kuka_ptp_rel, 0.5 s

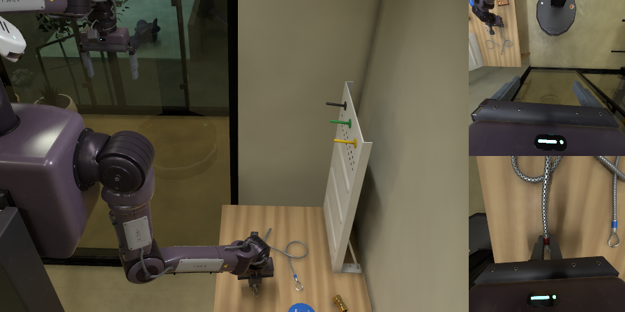R joints -4 -4 60 73 -19 -62 127, 266 -485 21, 14 1 -99, 19 -98 1, 10. L joints 160 -11 -133 84 -28 74 -159, 436 -85 674, 0 0 -100, 0 100 0, 110. Torso joints 906. Camera -574 -514 1267, 76 8 -65, 10 -100 -1

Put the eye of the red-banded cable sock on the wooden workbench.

R: PTP_REL {A1 1.10, A2 0.31, A3 2.89, A4 -2.63, A5 -2.20, A6 1.81, A7 0.84}
R: GRIP(38.5)
L: PTP_REL {A1 -0.06, A2 -0.10, A3 -0.03, A4 -0.14, A5 0.01, A6 0.06, A7 0.00}
